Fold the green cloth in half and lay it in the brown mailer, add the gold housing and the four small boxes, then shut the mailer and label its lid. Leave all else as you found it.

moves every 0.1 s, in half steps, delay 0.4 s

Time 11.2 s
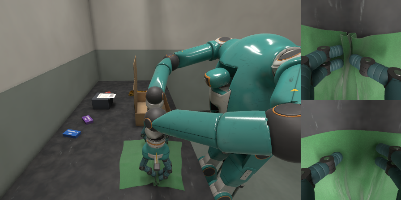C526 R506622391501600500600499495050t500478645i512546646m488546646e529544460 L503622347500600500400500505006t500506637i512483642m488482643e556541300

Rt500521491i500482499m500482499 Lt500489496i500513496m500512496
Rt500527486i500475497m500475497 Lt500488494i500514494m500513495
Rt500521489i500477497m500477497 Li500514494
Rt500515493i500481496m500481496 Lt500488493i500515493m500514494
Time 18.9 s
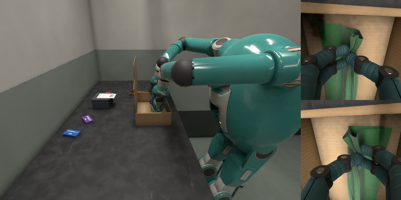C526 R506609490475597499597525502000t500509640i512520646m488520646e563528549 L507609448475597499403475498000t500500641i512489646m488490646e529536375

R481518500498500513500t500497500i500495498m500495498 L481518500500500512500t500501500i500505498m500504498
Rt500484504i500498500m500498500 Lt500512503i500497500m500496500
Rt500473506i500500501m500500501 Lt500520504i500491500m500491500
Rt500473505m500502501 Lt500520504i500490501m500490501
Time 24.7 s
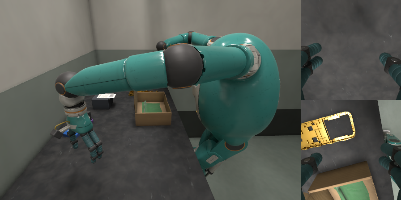C526 R523590538500600500596500473090t500446646i512553646m488552647e583519576 L440596358500600500417500556089t500554646i512448647m488447647e514521331

B524477449
B519482460
B513488472
L501500494 B506494486
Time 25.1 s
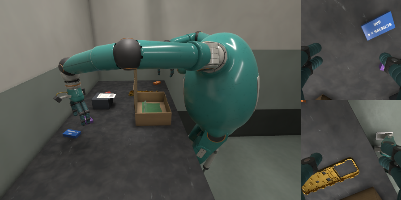C526 R536590570500600500588500453090t500446646i512553646m488552647e603519594 L417596411500600500431500572089t500554646i512448647m488447647e483521370

hold
hold
hold
hold
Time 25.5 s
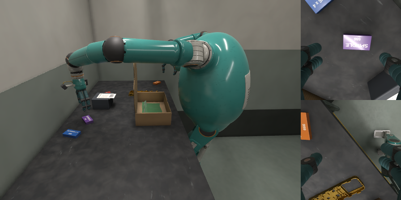C526 R545591585500600500583500444090t500446646i512553646m488552647e617519603 L410596441500600499439500580089t500554646i512448647m488447647e469521396

hold
hold
hold
R463504478500518500500
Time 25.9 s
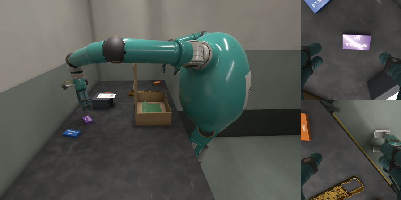C526 R546590584500600500583500444090t500446646i512553646m488552647e618519603 L410596439500600500439500580089t500554646i512447647m488447647e469521397

R426508456500538500500
R417510441500544500500
R423508437500546500500
R430508435501546502500
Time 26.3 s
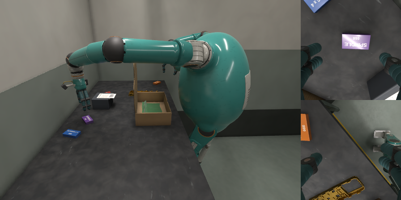C526 R545590584500600500582500442090t500446646i512553646m488552647e618519603 L410596440500600500439500580089t500554646i512448647m488447647e469521397

R432510436499544503500e414514478
R431510437498544501500
R430508435498544501500
R431510434501544502500
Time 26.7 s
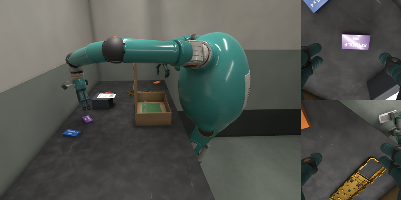C526 R527592571501600500558500419090t500446646i512553646m488552647e598525602 L410596440500600500439500580089t500554646i512448647m488447647e469521397

R431508437501544502500
R430508435498546501500
R434508439498542501500
R461506463501526502500
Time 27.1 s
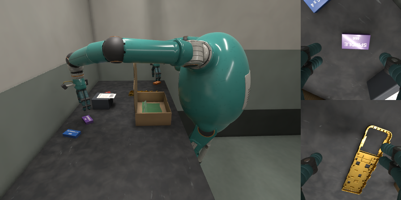C526 R512594557500600500528500404090t500446646i512553646m488552647e578528597 L410596440500600500439500580089t500554646i512448647m488447647e469521397

R488502488
hold
hold
R493546500 L500546512
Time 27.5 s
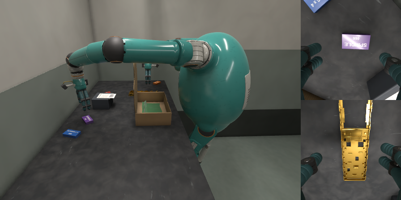C526 R498596543501600500497500400090t500446646i512553646m488552647e561532586 L410596440500600500439500580089t500554646i512448647m488447647e469521397

R485592498 L499592522500498500500
R486608497 L499608522
R489588497 L498590515
R496564498 L501566506
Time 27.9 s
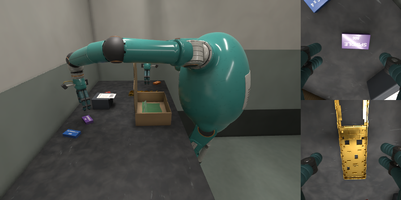C526 R497597543500600500495500400090t500446646i512553646m488552647e560532585 L410597440500600500439500580089t500554646i512447647m488447647e469521397

R500540500 L501540502
R501518502 L500518500
hold
hold
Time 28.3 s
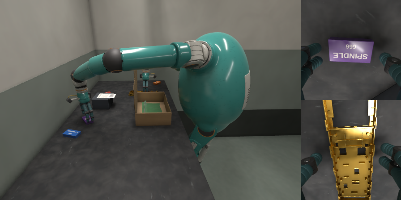C526 R494618542500600500495500400090t500446646i512553646m488552647e557543581 L410618444500600500439500579089t500554646i512447647m488447647e466532403

Rt500506500i500495500m500496500 Lt500495500i500504500m500504500
Rt500514500i500488500m500489500 Lt500488500i500512500m500511500
Ri500487500m500489500 Lm500512500
Rt500508500i500488500m500489500 Li500512500m500512500
Rt500493500i500499500m500500499 Lt500499500i500502500m500512500
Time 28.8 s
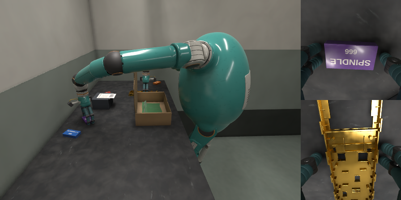C526 R494622542500600500495500400089t500446646i512553646m488552647e557546580 L410622444500600500439500579089t500554646i512447647m488447647e466535404

Rt500498500i500497500m500498500 Lt500504500m500501500
Rt500505500i500496500m500496500 Lt500498500i500504500m500503500
Rt500512499i500490499m500490499 L498502501t500492499i500508499m500505499
Ri500490499 Lt500491499
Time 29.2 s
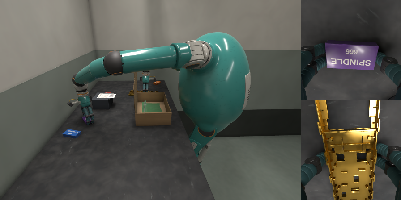C526 R494622542500600500495500400072t500455646i512544647m488544647e557546580 L410622444500600500439500579072t500545646i512456647m488456647e466535404

Rt500511499i500489499m500490499 Lt500489499i500511499m500509499
Ri500489499 Lt500489499i500511499m500510499
Lt500489499i500512499
hold
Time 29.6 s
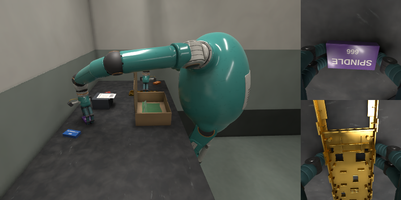C526 R494622542500600500495500400071t500454646i512542646m488542647e557546580 L410622444500600500439500579071t500546646i512458647m488458647e466535404

R500494500 L500496500
R499468498 L500470500
R499434498 L500440500
R500408500e501442513 L500420500
R505400504 L500416500
R519408516 L500414500
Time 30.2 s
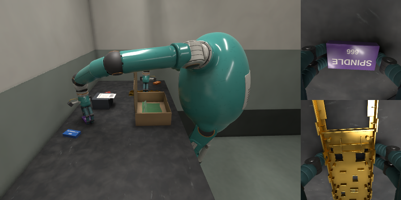C526 R495621542500600500495500400070t500454646i512541646m488541646e557546580 L410621444500600500439500579069t500546645i512459646m488459646e466535404

R538426531 L500420500
R561448549 L500450500
R572464559
R550484540 L500498500
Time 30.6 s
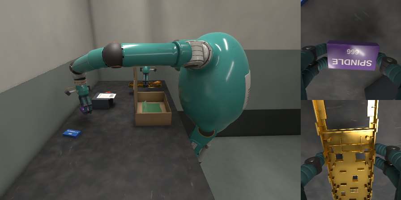C526 R495601543500600500496500400070t500454646i512541646m488541646e558535583 L410603444500600500439500579069t500546645i512459646m488459646e467526401

R517494513
R500500500
hold
L500500500
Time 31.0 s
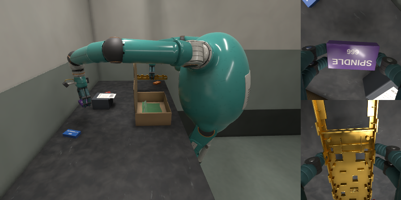C526 R508590554499600500495500400070t500454646i512541646m488541646e570528593 L410595444500600500439500579069t500546645i512459646m488459646e468522399

hold
B496500503
B486500512
B472500525
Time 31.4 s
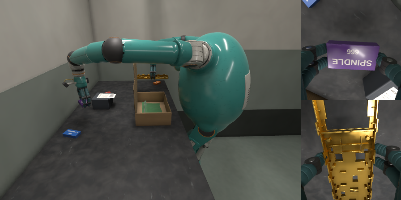C526 R509590554500600500495500400070t500454646i512541646m488541646e573527594 L410595444500600500439500579069t500546645i512459646m488459646e468522399

B459500537
B449500546
B443499551
B441499553
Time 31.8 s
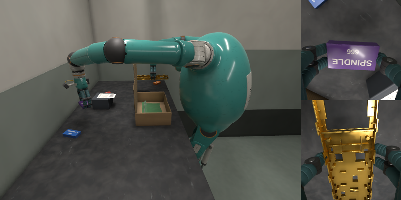C526 R509591551500600500498500400070t500454646i512541646m488541646e573527592 L413595439500600500437501578069t500546645i512459646m488459646e471522396

B443499551
B450499545
B460499536
B473500525
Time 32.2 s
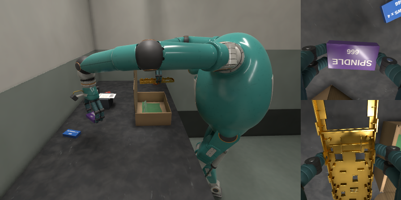C526 R518590526500600500512500401070t500454646i512541646m488541646e574527578 L439595401500600500426500568069t500546645i512459646m488459646e499522371

B487500512
hold
hold
hold
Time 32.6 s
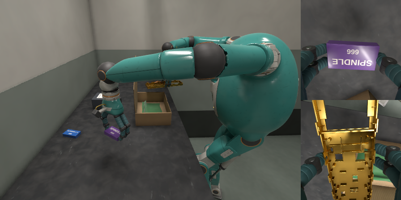C526 R529590508500600501524501403070t500454646i512541646m488541646e578527564 L465594374499600500419499558069t500546645i512459646m488459646e533522348

hold
hold
hold
hold
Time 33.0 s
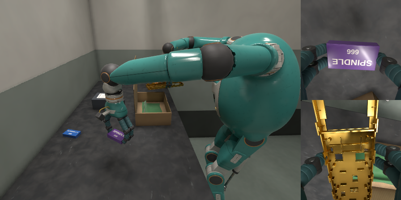C526 R530591505500600500526500403070t500454646i512541646m488541646e579527562 L469595371500600500418500557069t500546645i512459646m488459646e538522345

hold
hold
R479504470500470500500 L540498523500520500500
R457508442500440500500 L578498546500542500500
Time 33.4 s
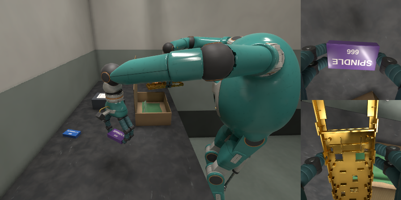C526 R530590505500600500526500403070t500454646i512541646m488541646e579527562 L469595370500600500418500557069t500546645i512459646m488459646e538522345

R453510431500430500500 L589498553500548500500
R455510434500430500500 L588498556502548499500
R454512437500430500500 L589498560502550499500
R454510437501430502500 L587500561501550497500
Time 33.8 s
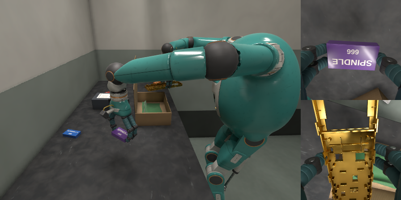C526 R527591501500600500541500409070t500454646i512541646m488541646e577528560 L475594374500600500424500565069t500546645i512459646m488459646e539521343

R453508435501430502500 L586500560501550497500
R455510434500430500500 L588498559502550499500
R455510434500430500500 L588498559502548499500
R459510441501436502500 L580498554500544500500e494494509
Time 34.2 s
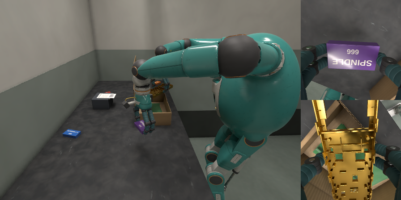C526 R517594486501600500581499442070t500454646i512541646m488541646e567530545 L494594386499600500454500589069t500546645i512459646m488459646e546517336

R474506465501460502500 L549500533500528500500
L516500511
hold
L500500500501500497500
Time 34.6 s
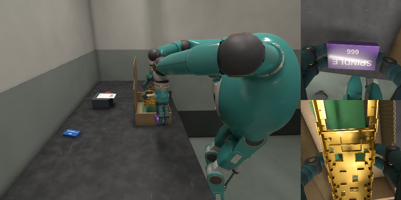C526 R507596472501600500600499491070t500454646i512541646m488541646e560532528 L513594399500600500489500599069t500546645i512459646m488459646e547516335

hold
hold
R493540500
R486578499
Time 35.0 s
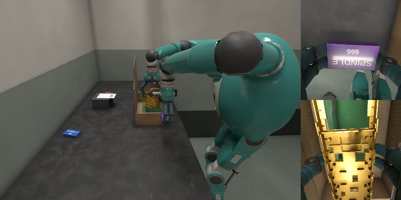C526 R504596469500600500600500503070t500454646i512541646m488541646e558532521 L517594402499600500497500600069t500546645i512459646m488459646e547515336

R485590498500498500500
R486578499
R491562501 L500498500
R498544501t500509500i500492500m500493500
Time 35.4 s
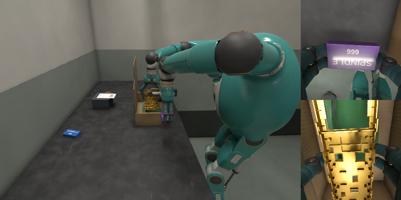C526 R504602469500600500600500502070t500454646i512541646m488541646e558534521 L518594402500600500498500600069t500546645i512459646m488459646e546515336

R500522500t500503500i500497500m500498500
Rt500499500i500501500m500501500
Rt500498500i500502500m500502500
Rt500497500i500503500m500503500
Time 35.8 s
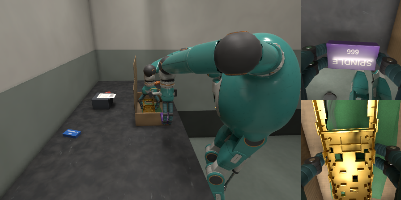C526 R501618469500600500600500503070t500454646i512541646m488541646e558543515 L517594402500600500498500600069t500546645i512459646m488459646e546516336

R500500500t500496500i500504500m500504500
Rt500496500i500506500m500506500
Rt500499500
hold
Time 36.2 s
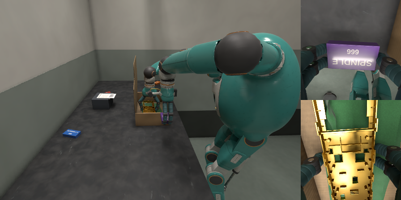C526 R501620469500600500600500503074t500452646i512543647m488543646e559545514 L517594402500600500498500600069t500546645i512459646m488459646e546516336

hold
hold
hold
R504452500 L501502539
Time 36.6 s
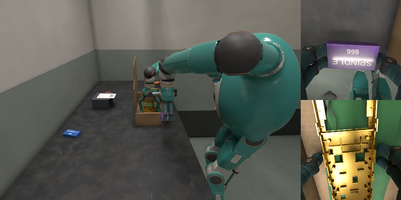C526 R501620469500600500600500503083t500449646i512549647m488549647e559545514 L517594402500600500498500600069t500546645i512459646m488459646e546516336

R512406500 L500502580
R517396508 L500502596
R522412517 L502504595
R534434536 L501504593e449512578
R545460554 L501504593
R555480570 L504504594
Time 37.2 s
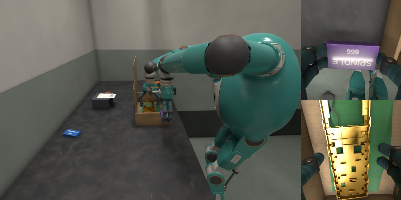C526 R502609469499600500600501503083t500449646i512549647m488549647e558539518 L517594410500600500498500600069t500546645i512459646m488459646e541518342

R560490578 L501502593
R561496580 L501502593
R561496580 L501502586
R561494580 L502502553
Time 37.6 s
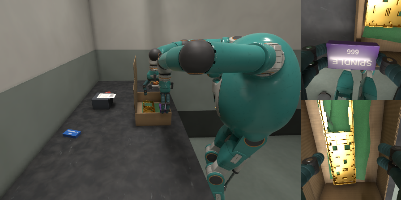C526 R509595476499600500600501503083t500449646i512549647m488549647e561531532 L518595431501600500497500600069t500546645i512459646m488459646e530521359

R559494581
R561494580 L500500500501500502500
R561494580
R559496581
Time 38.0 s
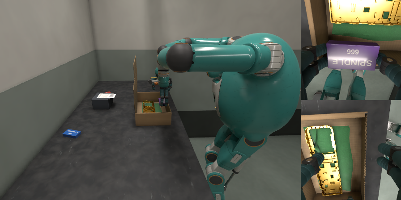C526 R523593494499600500600501503083t500449646i512549647m488549647e571529552 L518596452501600500497500600069t500546645i512459646m488459646e523525378

R559496581
R561494580
R557494573
R534496545
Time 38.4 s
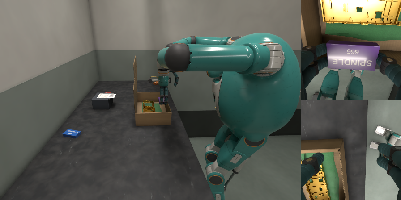C526 R534592509499600500600501503083t500449646i512549647m488549647e586527568 L518596454500600500497500600069t500546645i512459646m488459646e523525380

R509498515
hold
hold
R500500500
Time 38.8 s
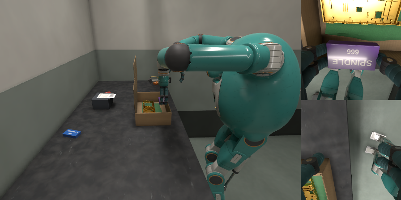C526 R549590529499600500600501503083t500449646i512549647m488549647e605523580 L519596454500600500497500600069t500546645i512459646m488459646e523525380

hold
L500520500
L500560500
L500586500e499542510
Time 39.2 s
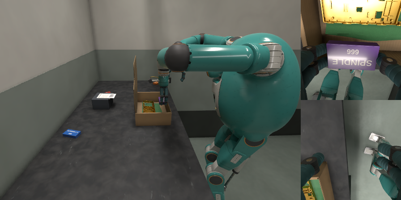C526 R550590531500600500600500503083t500449646i512549647m488549647e607523581 L518596454500600500497500600069t500546645i512459646m488459646e523525380

L500586500
L500570500
L502554499
L500532500t500494500i500505500m500504500
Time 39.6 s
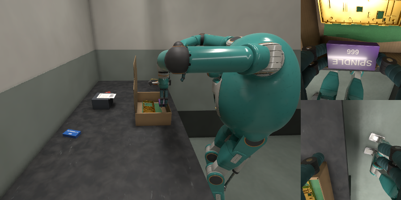C526 R551590531500600500600500503083t500449646i512549647m488549647e607523581 L519602454500600500498500600069t500546645i512459646m488459646e523528381

L500514500t500501500i500501500m500501500
Lt500502500i500498500m500498500
Lt500502500i500497500m500497500
Lt500503500i500496500m500496500
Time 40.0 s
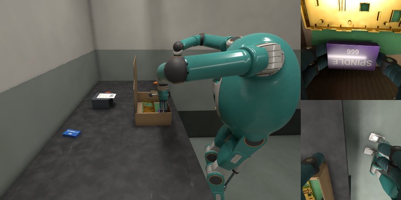C526 R550590531500600500600500503083t500449646i512549647m488549647e607523581 L519618454500600500498500600069t500546645i512459646m488459646e523537383

Lt500505500i500493500m500493500
Lt500504500
Lt500501500
Lt500499500
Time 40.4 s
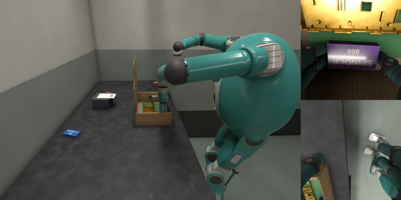C526 R550590531500600500600500503083t500449646i512549647m488549647e607523581 L519620454500600500498500600073t500548645i512457647m488457646e523538383

hold
hold
hold
R476504534500470500500t500497500i500504500m500504500 L500452500
